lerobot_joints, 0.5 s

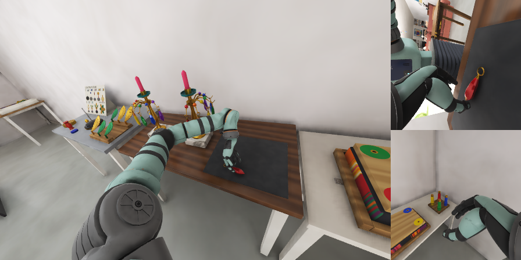R joints 91 120 -23 110 138 -115 126, 410 -400 481, 45 35 -82, 62 -78 0, 36, tips 12 15 105, 18 63 106, 4 64 106. L joints 57 68 -41 83 -107 130 -16, 472 298 41, 11 -46 -88, 98 22 0, 29, tips 13 -11 105, 13 -69 106, 5 -36 62. Torso joints 148. Base. Head 52 27. Camera 186 72 511, 42 70 -58, 76 -62 -20
{"right_j1.pos": 90.7, "right_j2.pos": 119.6, "right_j3.pos": -23.0, "right_j4.pos": 109.6, "right_j5.pos": 137.9, "right_j6.pos": -115.2, "right_j7.pos": 126.3, "right_grip.pos": 45, "right_thumb_x.pos": 12.3, "right_thumb_y.pos": 14.8, "right_thumb_z.pos": 104.7, "right_index_x.pos": 17.9, "right_index_y.pos": 63.4, "right_index_z.pos": 105.7, "right_middle_x.pos": 4.1, "right_middle_y.pos": 63.9, "right_middle_z.pos": 105.7, "left_j1.pos": 56.5, "left_j2.pos": 68.2, "left_j3.pos": -41.1, "left_j4.pos": 83.4, "left_j5.pos": -107.3, "left_j6.pos": 129.7, "left_j7.pos": -16.0, "left_grip.pos": 36, "left_thumb_x.pos": 12.9, "left_thumb_y.pos": -11.1, "left_thumb_z.pos": 104.7, "left_index_x.pos": 12.6, "left_index_y.pos": -68.6, "left_index_z.pos": 105.6, "left_middle_x.pos": 5.1, "left_middle_y.pos": -36.4, "left_middle_z.pos": 62.1, "t1.pos": 147.5, "forward.pos": 0.0, "left.pos": 0.0, "turn_left.pos": 0.0, "pan.pos": 51.8, "tilt.pos": 27.0}

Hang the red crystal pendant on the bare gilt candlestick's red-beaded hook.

{"right_j1.pos": 90.7, "right_j2.pos": 119.6, "right_j3.pos": -23.0, "right_j4.pos": 109.6, "right_j5.pos": 137.9, "right_j6.pos": -115.2, "right_j7.pos": 126.3, "right_grip.pos": 45, "right_thumb_x.pos": 12.4, "right_thumb_y.pos": 14.8, "right_thumb_z.pos": 104.7, "right_index_x.pos": 17.9, "right_index_y.pos": 63.5, "right_index_z.pos": 105.7, "right_middle_x.pos": 4.1, "right_middle_y.pos": 63.9, "right_middle_z.pos": 105.7, "left_j1.pos": 55.1, "left_j2.pos": 66.0, "left_j3.pos": -42.3, "left_j4.pos": 81.3, "left_j5.pos": -108.0, "left_j6.pos": 127.1, "left_j7.pos": -16.8, "left_grip.pos": 20, "left_thumb_x.pos": 13.0, "left_thumb_y.pos": -18.1, "left_thumb_z.pos": 104.7, "left_index_x.pos": 12.6, "left_index_y.pos": -58.3, "left_index_z.pos": 105.6, "left_middle_x.pos": 5.1, "left_middle_y.pos": -36.4, "left_middle_z.pos": 62.2, "t1.pos": 147.5, "forward.pos": 0.1, "left.pos": 0.1, "turn_left.pos": 0.0, "pan.pos": 51.8, "tilt.pos": 27.0}
